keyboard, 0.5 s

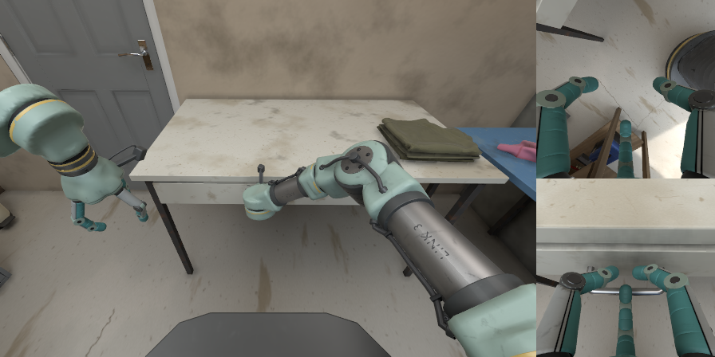R -22 570 582, -1 64 76, 87 39 -32, 22, tips 0 -19 146, 16 9 146, -17 10 147. L -316 376 332, 0 99 17, 97 4 -25, 79, tips 0 48 147, 41 -24 147, -41 -24 147. Base. Head 0 40. Camera 1295, 0 65 76, 100 0 0

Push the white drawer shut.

R> w14
